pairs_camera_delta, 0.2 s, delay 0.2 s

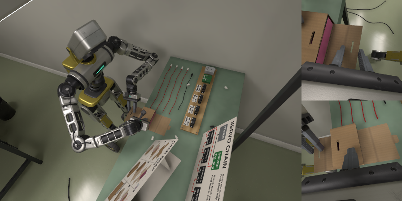R -32 122 1078, 33 -11 94, 91 30 -29, 0. L -129 65 1171, -4 95 32, -88 -18 45, 36. Base. Camera 1015, -7 -56 -83

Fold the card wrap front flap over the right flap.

R: position x=+0 y=+5 z=+5 rotation rx=-0.5 ry=-0.4 rz=+0.4 | L: position x=+8 y=-16 z=-33 rotation rx=-1.7 ry=+3.1 rz=-1.9 grip=-1 | base forward=+0 left=+0 turn_left=+0.0
